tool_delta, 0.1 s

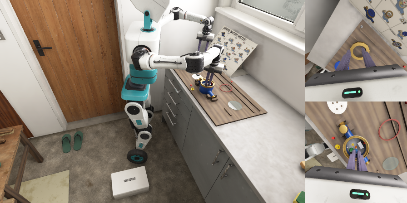R 392 726 979, 0 100 0, 92 0 -39, 7. L 432 695 1397, 0 100 0, 92 0 -40, 44. Base. Camera 1719, 1 67 74, 100 -2 0

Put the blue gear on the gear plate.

R500500491500500500501 L500500500 B500500500
